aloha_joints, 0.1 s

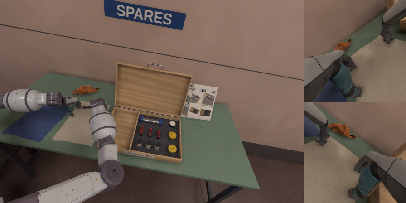R joints 81 18 -65 84 41 -63 25, 817 96 20, 1 0 -100, 83 55 1, 68, tips 21 13 153, 30 100 154, 6 103 155. L joints 65 52 -54 112 26 -82 74, 713 284 20, 1 0 -100, -92 -39 -1, 69, tips 21 -14 153, 30 -103 155, 6 -104 154. Torso joints 456. Base. Camera 296 -563 928, 67 31 -67, 52 -84 13
[1.140, 0.910, -0.944, 1.953, 0.446, -1.439, 1.284, 0.58, 0.021, -0.014, 0.153, 0.030, -0.103, 0.155, 0.006, -0.104, 0.154, 1.407, 0.321, -1.127, 1.459, 0.711, -1.094, 0.429, 0.57, 0.021, 0.013, 0.153, 0.030, 0.100, 0.154, 0.006, 0.103, 0.155, 0.456, 0.000, 0.000, 0.000]

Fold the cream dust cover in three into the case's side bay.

[1.138, 0.909, -0.944, 1.945, 0.457, -1.435, 1.281, 0.50, 0.022, -0.022, 0.153, 0.030, -0.096, 0.154, 0.006, -0.098, 0.155, 1.405, 0.320, -1.128, 1.454, 0.710, -1.088, 0.427, 0.47, 0.021, 0.019, 0.153, 0.030, 0.096, 0.155, 0.006, 0.097, 0.155, 0.455, 0.000, 0.000, 0.000]
